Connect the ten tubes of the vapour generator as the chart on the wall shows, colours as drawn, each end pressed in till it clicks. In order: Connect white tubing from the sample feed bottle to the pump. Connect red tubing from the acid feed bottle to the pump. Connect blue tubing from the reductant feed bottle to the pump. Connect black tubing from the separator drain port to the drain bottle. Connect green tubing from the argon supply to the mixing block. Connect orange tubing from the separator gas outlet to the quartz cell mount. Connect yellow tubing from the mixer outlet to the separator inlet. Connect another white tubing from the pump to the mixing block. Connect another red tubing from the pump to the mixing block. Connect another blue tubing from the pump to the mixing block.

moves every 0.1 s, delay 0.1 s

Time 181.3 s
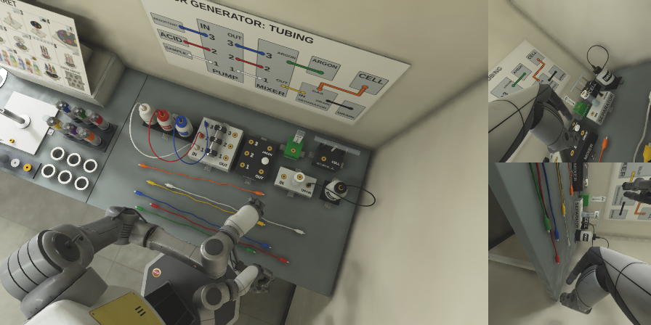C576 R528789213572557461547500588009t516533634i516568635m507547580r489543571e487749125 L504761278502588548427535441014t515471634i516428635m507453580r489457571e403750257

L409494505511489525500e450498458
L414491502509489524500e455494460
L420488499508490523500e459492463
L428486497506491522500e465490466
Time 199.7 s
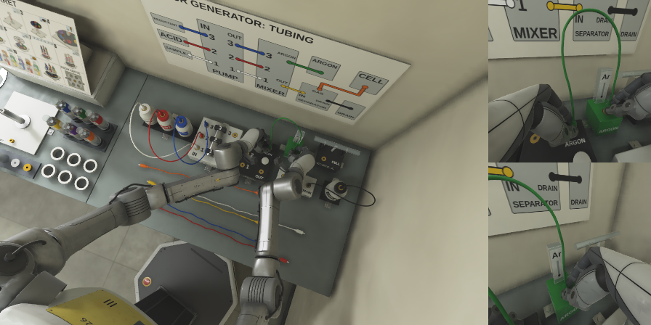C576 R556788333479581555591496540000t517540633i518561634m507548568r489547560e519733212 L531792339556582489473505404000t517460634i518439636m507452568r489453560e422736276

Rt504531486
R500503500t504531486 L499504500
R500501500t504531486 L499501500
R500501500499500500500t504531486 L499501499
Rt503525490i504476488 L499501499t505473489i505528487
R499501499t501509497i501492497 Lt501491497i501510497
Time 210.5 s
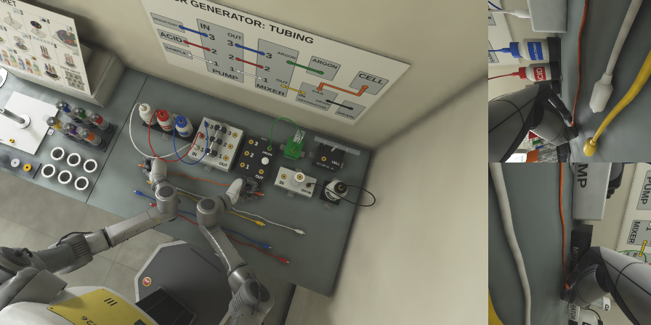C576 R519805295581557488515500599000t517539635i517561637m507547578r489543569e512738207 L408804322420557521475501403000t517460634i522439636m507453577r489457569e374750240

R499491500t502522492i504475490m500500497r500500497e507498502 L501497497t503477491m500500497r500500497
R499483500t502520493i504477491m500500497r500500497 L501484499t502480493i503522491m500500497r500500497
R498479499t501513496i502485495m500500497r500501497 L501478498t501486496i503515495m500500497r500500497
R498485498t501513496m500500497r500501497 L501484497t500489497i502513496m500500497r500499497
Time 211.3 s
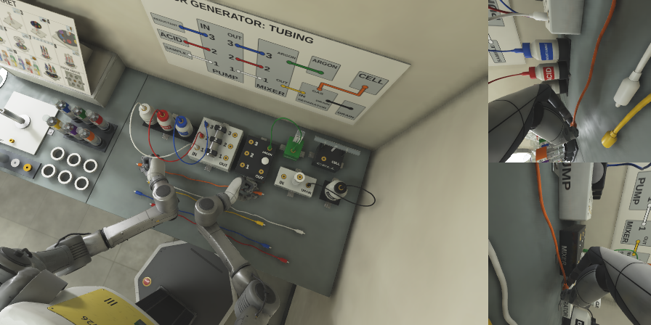C576 R518798295581558487515500599000t516538635i517561637m507547570r489545561e516737206 L409798322421558520475500403000t516462635i517439636m507453570r489455562e373750239

L500499499t498487496r500499499
Lt497487496r499498499
Lt497487496
Lt497487496
R500499499 Lt496487496
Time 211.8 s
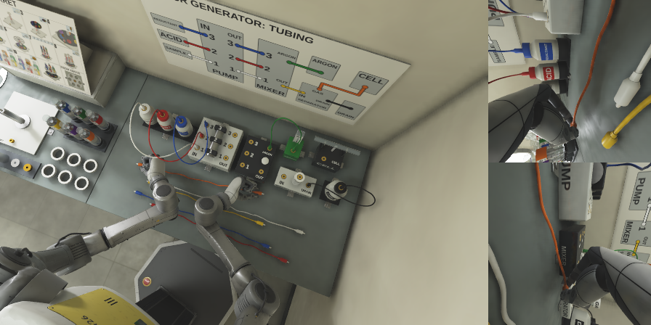C576 R518798295581557487516500599001t516538635i517560637m507548568r489546561e516737206 L409798322421558520475500403001t516462635i517439636m507452568r488453560e373750239

Lt496487495
Lt496487495
R499497496 L499497496t496487496
R497494492 L498495492t496487496
R494494484 L495494484t496487496e492499493
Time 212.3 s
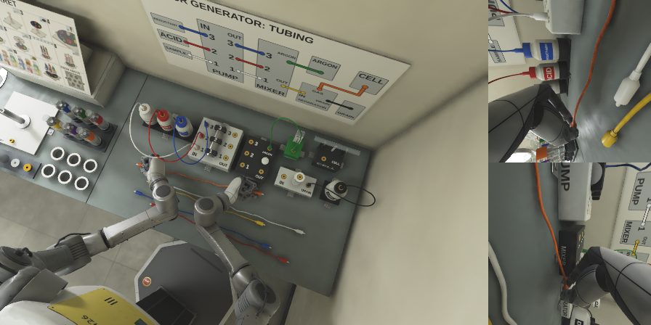C576 R518797294581557487516500599001t516538635i517560637m507548568r489546561e516738205 L409797320421558520475500403001t516462634i517439636m507452568r488453560e372750238

R490496475 L492496475t496487496
R487492472501499502500t503516495r500501499 L490490471500501497500t496487496
R486483475502498507500t503519494i503482494 L490477473498502492500t496487496
R489477483502497512500t503521492i504480492e519500479 L495466480497503488500t496486495i502514495
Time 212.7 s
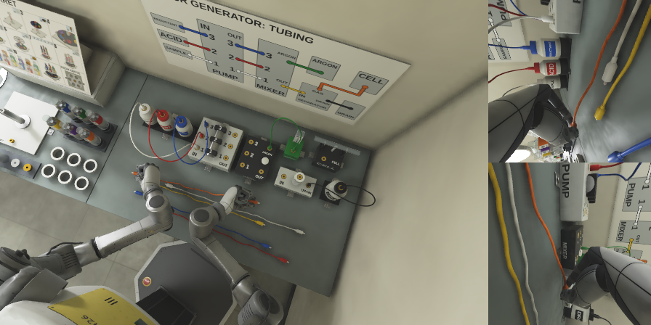C576 R512793284578562490514499599000t516538635i517561637m507548568r489547560e520741195 L405792310425563521474500404001t516462634i517439636m507452568r488453560e364748229

R496477492503496516500t503523492i504477491e523496483 L504463489496504485500t496483494i503516493
R503480499503496517500t504525490i504474489 L512463495496504483500t496481493i503519492
R508483501503496517500t504527489i502472487 L517463497496504483500t496479492i504521491e497499498
R511484501504497518500t504527489 L521463497495504483500t496476491i504523490e503501501
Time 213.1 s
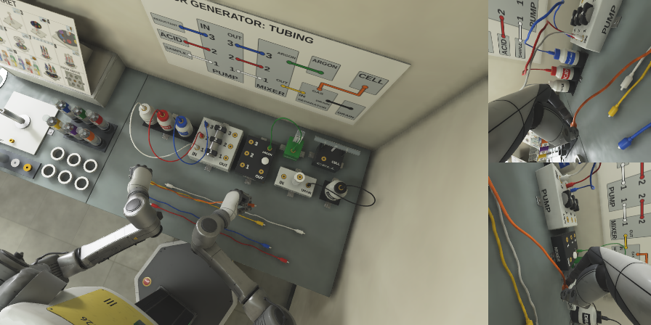C576 R512785282561579497508498600000t517539635i517560637m507548568r489547560e530738188 L410777306444580520468502405000t516462634i517440636m507452568r488453560e359746224

R513485500505497518500t504524490i504475489 L523463496495504482500t497474489i505525488e509503503
R515486500507498516500t503517494i503482493 L525465496496503483500t496474490i503525489e514505504
R516487501510501514500t503513496i502486495 L525470498497502484500t496475490i503524489
R517488502513504514500t503514496 L525476500497502485500t495479492i503522491
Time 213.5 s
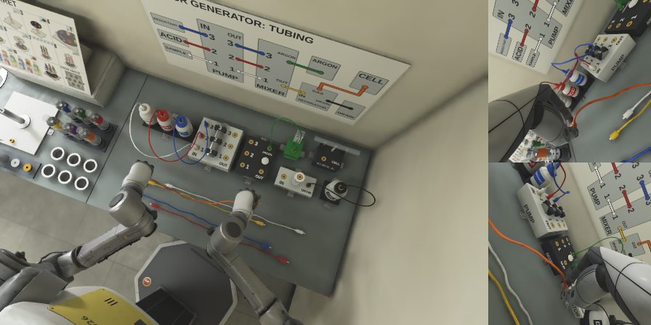C576 R517779283540592507507489599000t516538635i517561637m507548568r489547560e539735179 L422763305468593517464505407000t517462634i519440636m507452568r488453560e364748225

R517490502514506513500t503515495i503484495 L525483500497502486500t495485495i501514495m500499499e509503516
R517491502513507512500t503518494i503482494 L525487500497501487500t496487496i502512496e504502521
R517491503513508511500t503516495i502484495 L526490501497501487500t496486496i502514495e510502514
R519491504513508511500t503514496i502485495 L527491503497501487500t496487496i502513495e511502513
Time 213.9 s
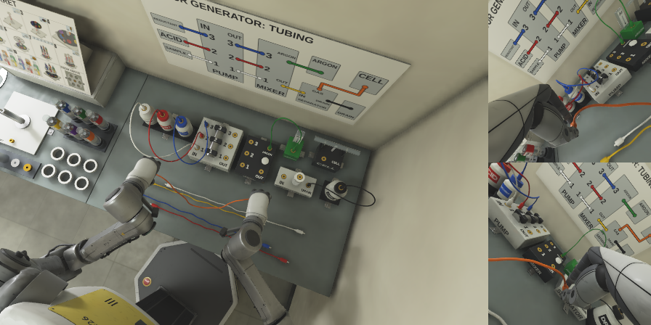C576 R524775286523595522521473594000t516538635i517561637m507548568r489547560e540736169 L434757306487598513463508407001t516462634i517439636m507451567r488453560e368749231

R521491505512509512500t503515495 L528492503497500487500t496487496e507501520
R521491506511510513500i503484494 L530492503497500487500t496487496e511502517
R521492507510510512500t503515495i502486495 L531493505496500487500t496487496i502512496e515502513
R522492508510510512500 L531494506496500488500t496486496e511500519
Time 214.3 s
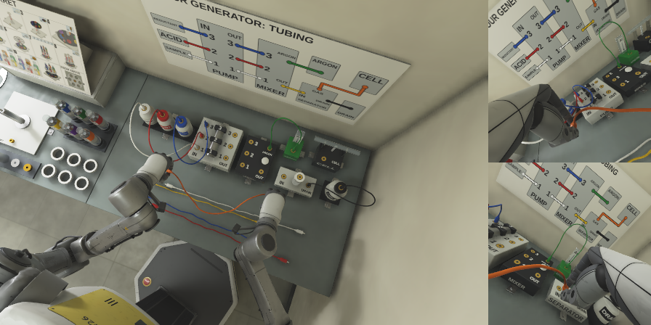C576 R533772289509593535540464584000t516538635i517560637m507548568r489547560e538737164 L448754308506599508464510407001t516463635i517440636m507451567r488453560e373750238

R523491509509511513500 L532495507496500488500t496485495i502513495e511500519
R524492510508512513500t504516495i503484495 L533497508496500487500t496483494i503516494e516501513
R525491511508512512500t503514496i502486495 L535500509496500487500t496481493i503519492e512500516
R526491512507512512500t504515495i503484494 L536502509496500488500t496479492i504521491e510499518
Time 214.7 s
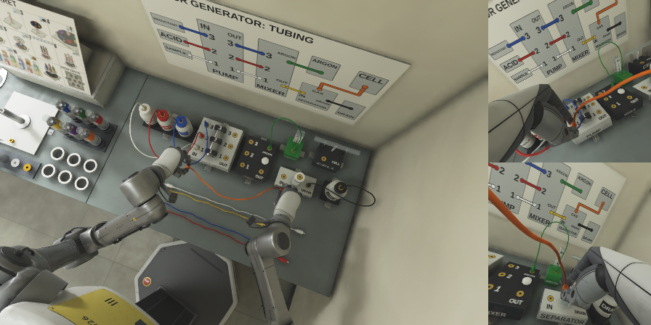C576 R543768294498589546560464571000t516538635i517561637m507548568r489547560e535739165 L464753311524597502466510406001t516462635i517439636m507451567r488453560e378750246

R526491513506512513500t503514496i502485495 L536504511496499488500t496476491i504523490e512498516
R526493515505513513500t504517494i503484494 L537505512495499487500t497474489i505525488e510497520
R527495516504513513500t504520493i503481493 L538506513495499487500t496474489i503524489e513498519
R528497518503513513500t504522492i504478491 L538506515495499488500t496475489i502524489e514497520
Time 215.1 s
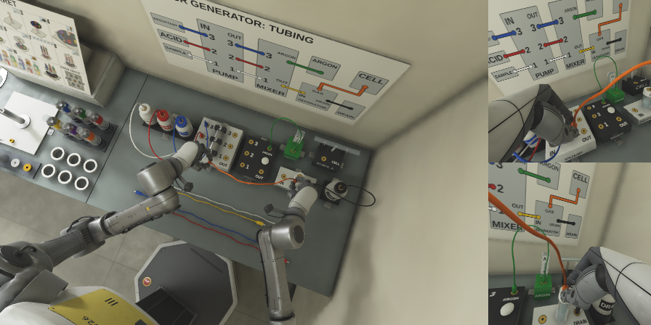C576 R555766301489584554579474556000t516538635i517561637m507548568r489547560e533740172 L481755316541591495469508405000t517462634i517440636m507451567r488453560e384749254

R529501518502513513500t504524491i504476490 L539506516495499488500t495475490i504525488e515495522
R530507520501514512500t505526490i505474489 L541506518495499489500t495475490e521494522
R531514523500515511500t505527489i504473488 L544506520495499491500t494475490i503525489e524491528
R531518524499515508500t505527489 L545505521496499494500t494475490i501523490e530489528
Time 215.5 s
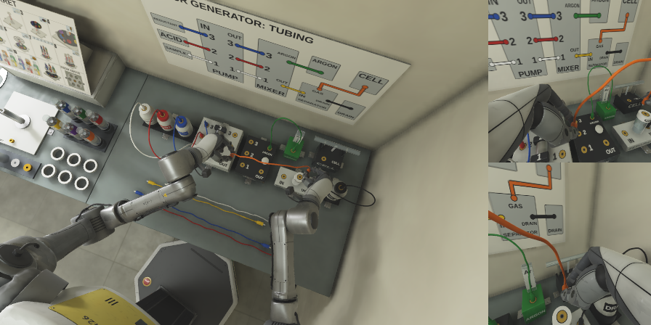C576 R568769311485580558592490538000t517538635i518560637m507548568r489547560e532738186 L500758324554583488471505404000t517462634i521440636m507451567r488453560e392746265

R530518524498514504500 L543505522497499497500t494475490e533486530
R526516522498513501500e496486542 L539504519498498499500t494475490i502524489e531484530
R521513519498511500500e502483537 L532502516499498500500t494475490e527484526
R516511514498508499500e503484531 L524501512499499501500t494475490e520485524
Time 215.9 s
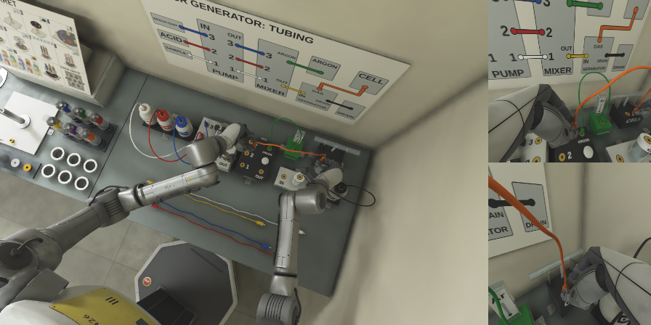C576 R581777321491581558598496520000t517539635i517560637m507548568r489547560e531733203 L518760333556582485473501404000t517462634i518440636m507451567r488453560e405740277

R511510510499505499500e500487525 L517501509t493475489i504525488e514487520
R506508505499503499500 L509500506t493475489
Rt505523491i504476490 L503499502t494478491i504522490
R500499499t505521493i504479492 Lt496485496i502514495
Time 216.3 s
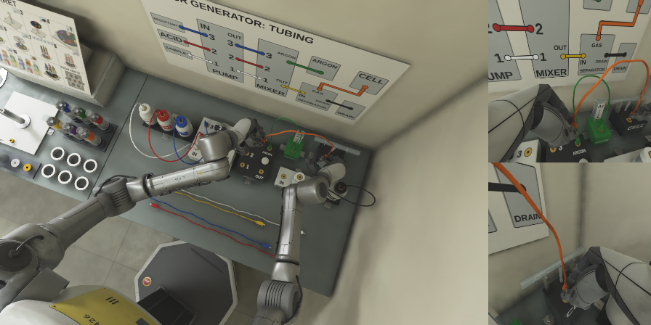C576 R584781324495582557599495516000t517539635i518560637m507548568r489547560e530730209 L523761336555582485473500404001t516462634i518440636m507451567r488453560e408737282

Rt504513496i502486495 Lt497487496i502511496
Rt504513496i498485495 Lt496486496
Rt505513496i493484494 Lt497486496
Rt505513496i499484494 Lt496487496
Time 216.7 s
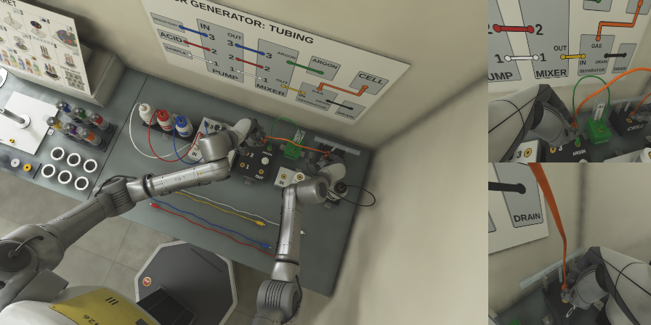C576 R584781324495582557599495516000t517539635i517561637m507548568r489547560e530729209 L523761336555582485473501404001t516462634i518439636m507451567r488453560e408737282

R499498500t505513496i502485495 L498499500t496487496
Rt505514496 Lt496487496
Rt505514495 Lt496487496
Rt505514495 Lt496487496
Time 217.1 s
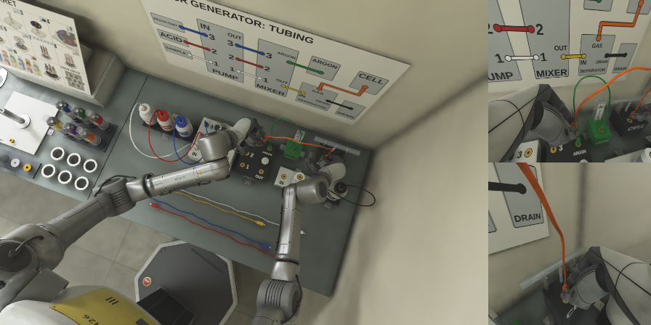C576 R584781325495582557599495516000t516538635i517561637m507548568r489547560e530729209 L523761336555582485473501404001t516462635i518439636m507451567r488453560e408737282

R499499499t505514496 Lt496487496
Rt505514496 Lt496487496
Rt505514496 Lt496486496
R499500499500501499500t505514496 Lt496486496
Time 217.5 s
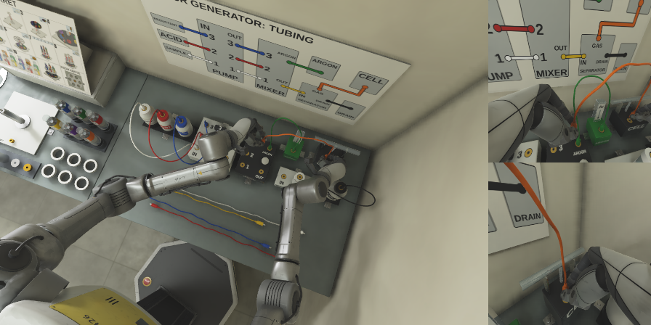C576 R584781325495582557599495516000t516538635i517561637m507548568r489547560e530729209 L523761336555582485473501404001t516462635i518439636m507451567r488453560e408737282

R498501498500501498500t505514496 Lt496487496
R498502498500500498500t505514496 Lt496487496
R499503498t505514496 Lt496487496
R499503499t505514496 Lt496487496
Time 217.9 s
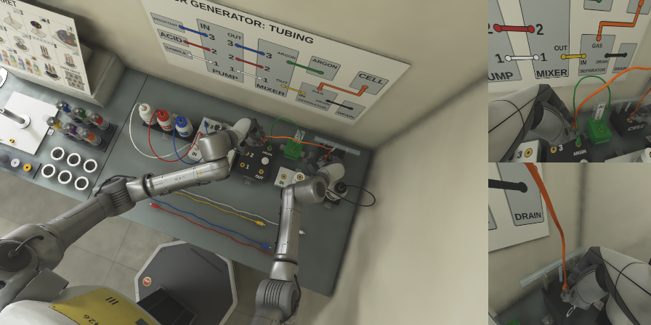C576 R584782324497582557599493515000t516538635i517561637m507548568r489547560e529730209 L523761336555582485473501404001t516462635i518439636m507451567r488453560e408737282

R499502499t505514496 Lt496487496
R499503499t505514496 Lt496487496
R500504499t505514496 Lt496487496
R500504499t506517495i503482494 Lt496487496
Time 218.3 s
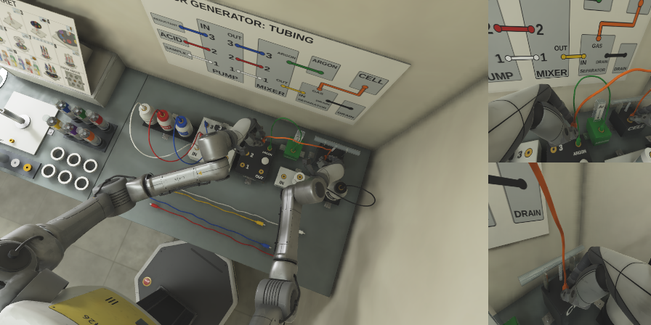C576 R584783324498582557599492515000t516538635i517561637m507548568r489547560e529729210 L523760336555582485473501404001t516462635i518439636m507451567r488453560e408737282

R499503498500500500500t506519493i504480492 Lt496487496
Rt506521492i504477491 Lt496487496
R500502499t506523491i504474489 Lt496487496
Rt506526490i502471487 Lt496487496
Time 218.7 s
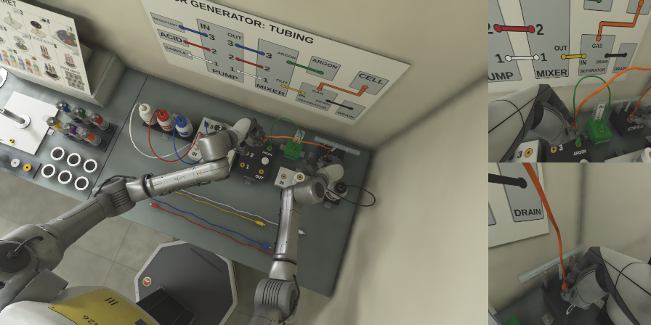C576 R584784324497582557599492515000t517540634i521561637m507548568r489547560e529730210 L523761336555582485473501404001t516462635i518439636m507451567r488453560e408737282

Rt506525490 Lt496487496
Rt507525490 Lt496487496
Rt507525490i505472488 Lt496487496
Rt508529487i506468485 Lt496487496
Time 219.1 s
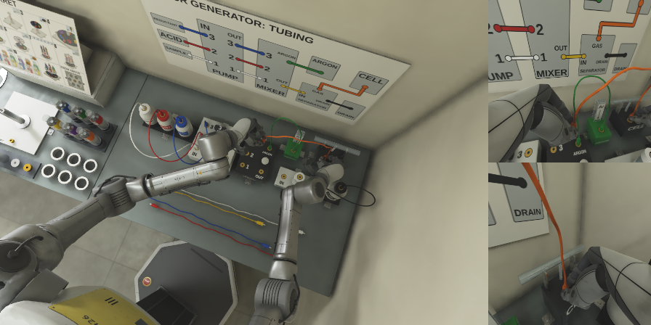C576 R584784324497582557599492515000t517539634i517561637m507548568r489547560e529730210 L523761336555582485473501404001t516462635i518439636m507451567r488453560e408737282

Rt508534484i508463481 Lt496487496
R500502498t508535483i508462480 Lt496487496
R500504498t508535483 Lt496487496
R499505499t508535483 Lt496487496
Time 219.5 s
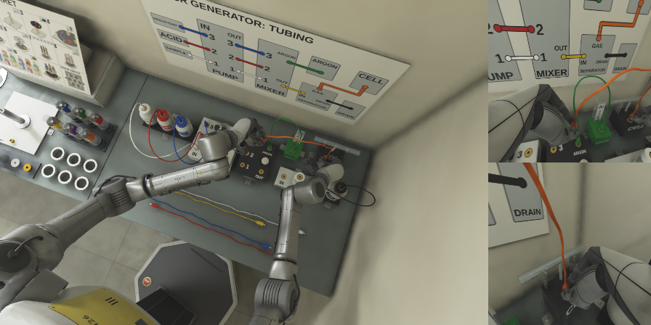C576 R584784324498582558599492515000t517540634i517561637m507548568r489547560e529730210 L523760336555582485473501404001t516462635i518439636m507451567r488453560e408737282

R499507499 Lt496487496
R500508498 Lt496487496
R500508498 Lt496487496
R500509498 Lt496487496
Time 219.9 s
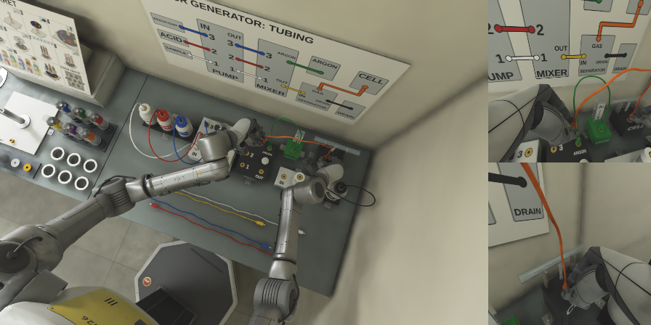C576 R584785324498582558599492515000t517540634i517561637m507548568r489547560e529729211 L522760336555582485473501404001t516462635i518439636m507451567r488453560e408737282

R500508499 Lt496487496
Lt496487496
Lt496487496
Lt496487496
Lt496487496
Lt496487496
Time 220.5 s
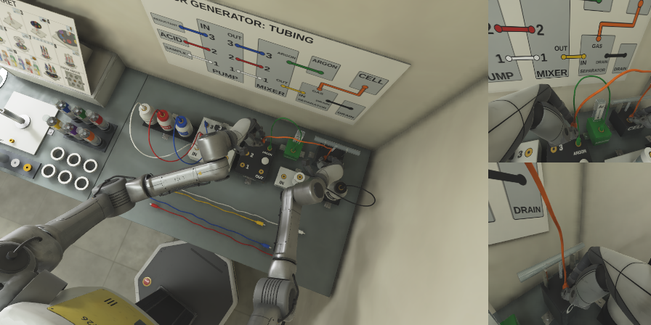C576 R584785324498582558598492515000t517540634i517561637m507548568r489547560e528729211 L522760336555582485473501404001t516462635i518439636m507451567r488453560e408737282

Lt496487496
R500503499 Lt496487496
R499500500 Lt496487496
R499500500 Lt496487496
Rt506526489i506470487 Lt496487496
Rt502509497i502489497 Lt496487496
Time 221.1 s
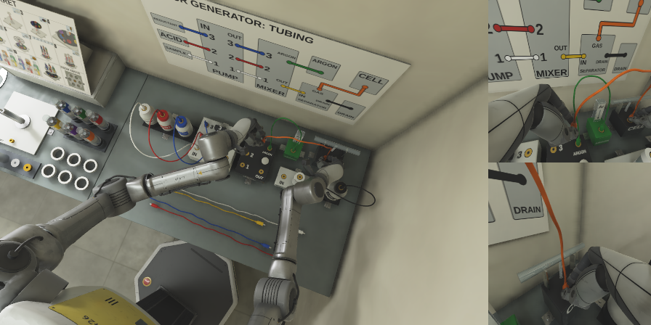C576 R584785325497582557599492515000t517540634i517561637m507548568r489547560e528730211 L523761336555582485473501404001t516462635i518439636m507451567r488453560e408737282

Rt500499500i500501500 Lt496487496
Lt496487496
Lt496487496
Rt500499500i500500499 Lt496487496
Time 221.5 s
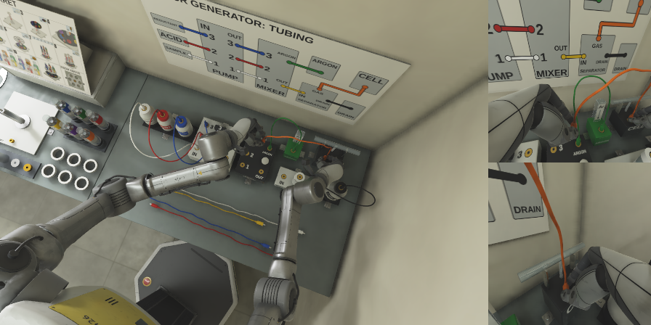C576 R584785325497582557599492515002t516538634i517563637m507548568r489547560e528729211 L523761336555582485473501404001t516462635i518439636m507451567r488453560e408737282

Rt500498499i500502499 Lt496487496
Rt499494500i499507499m500499503r500499503 Lt496487496
Rt499490499i499510498m500500505r500497506 Lt496487496
Rt499492500i499508499m500499508r500497508 Lt496487496
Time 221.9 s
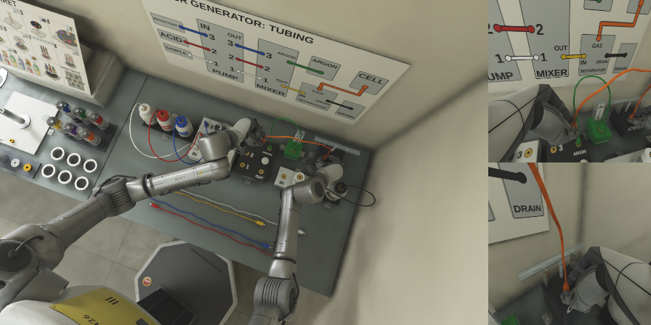C576 R584785325497582557599493515010t516532634i517569636m507548570r489545563e528729211 L523761336555582485473501404001t516462635i518439636m507451567r488453560e408737282

Rt499496500i499503500m500499507r500498507 Lt496487496
Rt500500501m500501504r500500505 Lt496487496
Ri500498500m500500502r500500503 Lt496487496
Rm500500502r500500502 Lt496487496
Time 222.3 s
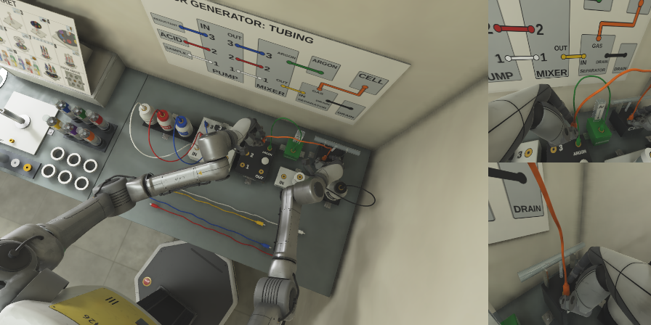C576 R584785325497582557599492515014t515529635i516572635m507547577r489543571e528729211 L523761336555582485473501404001t516462635i518439636m507451567r488453560e408737282

Rt500501500m500500502 Lt496487496
Rm500500502 Lt496487496
Rm500500502 Lt496487496
R499497498 Lt496487496
R500489492 Lt496487496
R499479485 Lt496487496
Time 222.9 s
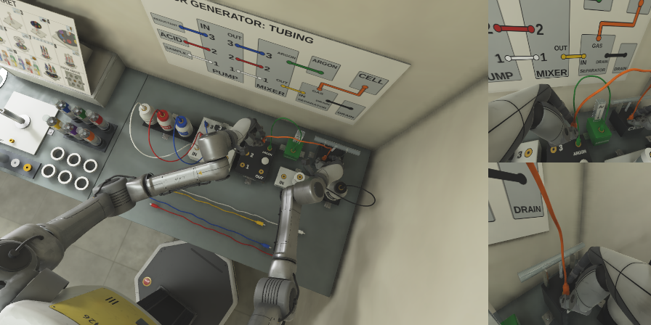C576 R584783324498582557599492515014t515529635i516572635m507547580r489543571e529730209 L523761336555582485473500404001t516462635i518439636m507451567r488453560e408737282

R495473479499498499500 L501499497t496487496
R488471477497495497500e511508471 L504499494t496487496
R479477472495492496500e511508467 L511500488t496487496e509498500
R471485468492489495500e508508465 L518502483t496487496e511494505
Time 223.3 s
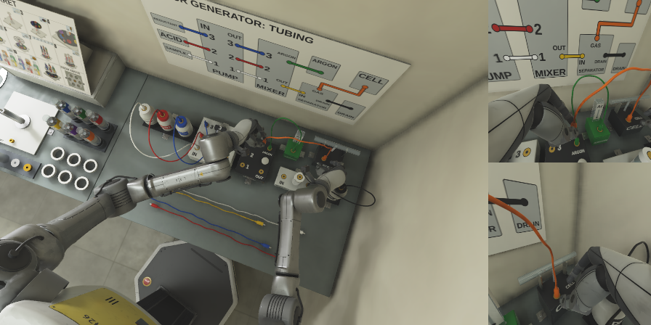C576 R579773313497584554597489522014t515529635i516572635m507547580r489543571e533735195 L525761333555582485473500404001t516462635i518439636m507451567r488453560e410737281

R467491466491487494500e506508464 L522502480500501500500t496487496e513493506
R466495465491487493500e506506465 L522502479t496487496e513492509
R465505465491487493500e505505466 L522502478t496487496e513489512
R466514466491487494500 L522503479500501500500t496485495i501513495e515490508
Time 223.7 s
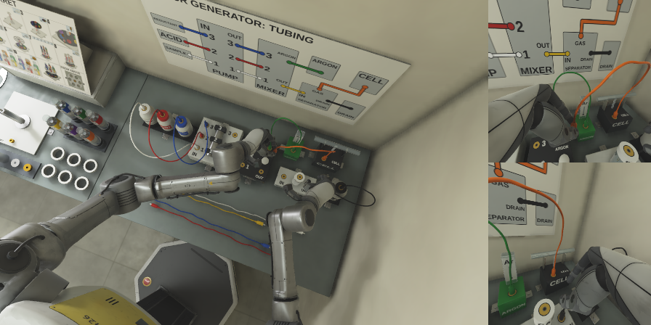C576 R565771298498591542590484540014t515529635i516572635m507547580r489543571e534738178 L535762325555582485473501404001t516462635i518439636m507451567r488453560e415733285

R467519468491487495500 L522502478t496487496i501512496e517490507
R468521469491488495500 L521502479t496487496e518491503
R471521471492489495500 L519501482t496485495i502514495e518495497
R475518475493491496500 L516501484500501500500t496487495i502513495e517498493
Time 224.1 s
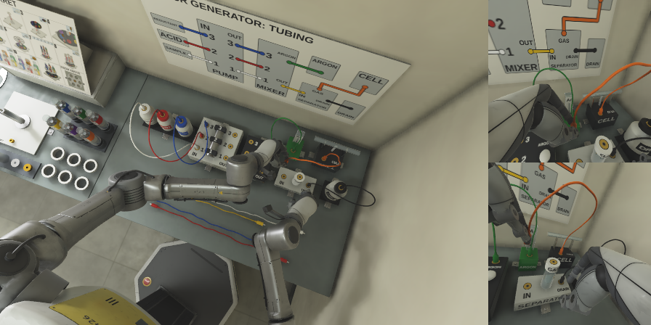C576 R553780284500595530580482557013t515529635i516572635m507547580r489543571e534740166 L545764316555582484472500404001t516462635i517439636m507451567r488453560e422730285

R480515480494492496500 L513501486t496487495e514498493
R483511485496494497500 L511501488t496487496
R489507490497496498500 L512501488t496486496i502512496
R493504494 L514501486500501499500t496486496
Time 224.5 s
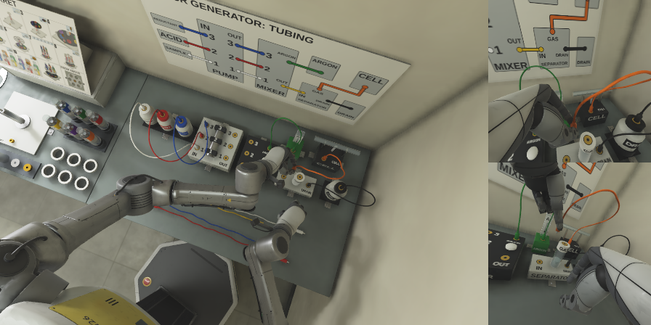C576 R546785277502597524574483565013t515529635i516572635m507547580r489543571e533740160 L551764311555582484471500404001t516463635i517440636m507451567r488453560e428730282

L513504487t496486496
L510506489t496487496
R499498500500499500500 L505504494t496487496
Lt496487495
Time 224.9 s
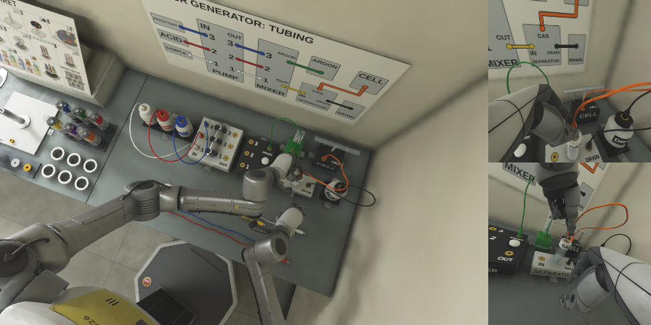C576 R545786276502597523573483566013t515529635i516572635m507547580r489543571e533740159 L556767306555582483470501405001t516462635i517439636m507451567r488453560e432730278

R499499500500500500500 Lt496487495
Lt496487496
Lt496487496
Lt496487496
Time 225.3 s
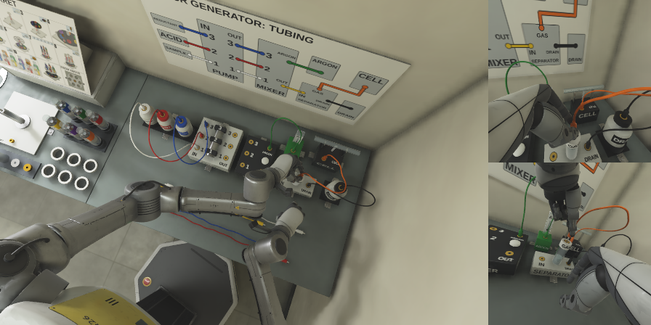C576 R545786276502597523573483566013t515529635i516572635m507547580r489543571e533740159 L556767306555582483470501405001t516462634i517439636m507451567r488453560e432730278

Lt496487496
L498498500t496487496
Lt496487496
Lt496487496
